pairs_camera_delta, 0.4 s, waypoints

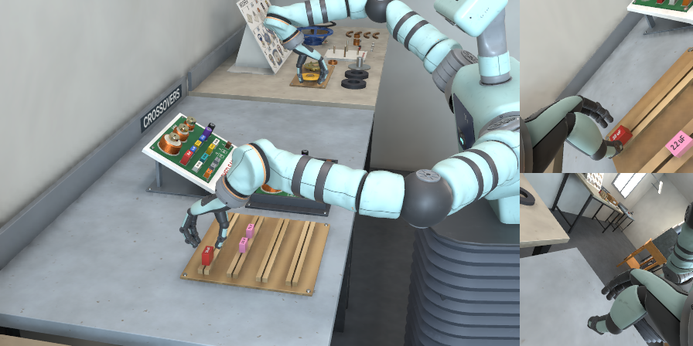R 150 -277 1936, -1 91 41, 100 2 -4, 39, tips 12 13 105, 18 65 105, 3 65 105. L -100 130 1238, -1 91 40, 97 10 -20, 31, tips 12 -18 104, 20 -60 105, 5 -61 105. Base. Camera 1538, 1 -91 -41

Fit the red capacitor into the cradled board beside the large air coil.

R: position x=+0 y=+0 z=+0 thumb thumb_x=+0 thumb_y=+0 thumb_z=+0 index index_x=+0 index_y=+0 index_z=+0 middle middle_x=+0 middle_y=+1 middle_z=+0 | L: position x=+1 y=+11 z=+5 rotation rx=+0.0 ry=-0.4 rz=-0.3 grip=-8 thumb thumb_x=+1 thumb_y=-4 thumb_z=+1 index index_x=+0 index_y=+5 index_z=+0 middle middle_x=+0 middle_y=+4 middle_z=+1 | base forward=+0 left=+0 turn_left=+0.0
